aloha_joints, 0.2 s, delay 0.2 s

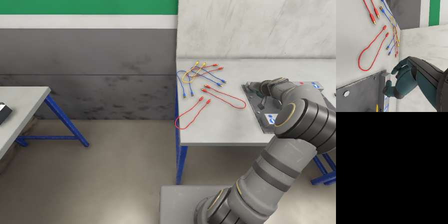R joints 44 34 15 87 41 18 -113, 585 -285 120, 30 -52 -80, 87 50 0, 11, tips 14 23 91, 15 56 92, 5 37 62. Torso joints 523. Base. Head 0 50. Camera 17 158 651, 64 0 -77, 0 -100 0
[0.773, 0.590, 0.262, 1.521, 0.723, 0.315, -1.974, 0.14, 0.014, 0.023, 0.091, 0.015, 0.056, 0.092, 0.005, 0.037, 0.062, 0.523, 0.000, 0.000, 0.000, 0.001, 0.873]

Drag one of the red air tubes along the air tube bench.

[0.915, 0.781, 0.473, 1.545, 0.856, 0.200, -2.311, 0.14, 0.014, 0.023, 0.090, 0.015, 0.055, 0.091, 0.005, 0.036, 0.062, 0.523, 0.000, 0.000, 0.000, 0.000, 0.873]
